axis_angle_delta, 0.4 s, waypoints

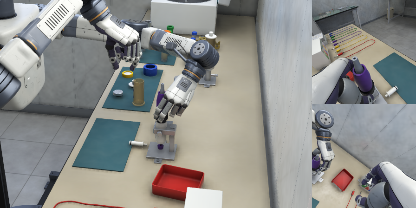R 471 -223 375, 0 0 -100, 100 0 0, 15, tips 15 26 124, 15 68 125, 6 44 74, -10 40 66, -22 39 59. L 552 -47 144, -40 9 -91, 22 98 0, 38, tips 15 -20 124, 24 -72 125, 6 -72 125, -10 -40 66, -21 -39 60. Camera 712 -1379 897, -12 87 -47, 99 15 2

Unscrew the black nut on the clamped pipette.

right thumb: 0.0 0.0 0.0; index: 0.0 0.0 0.0; middle: 0.0 0.0 -0.1; ring: 0.0 0.0 0.0; little: 0.0 0.0 0.0
left rotation: 0.24 -0.20 0.95 0.1; gripper: 1.8; thumb: 0.2 -2.6 -0.7; index: -0.2 1.4 -0.3; middle: 0.0 1.3 -0.4; ring: 0.0 0.0 -0.3; little: 0.0 0.0 -0.3
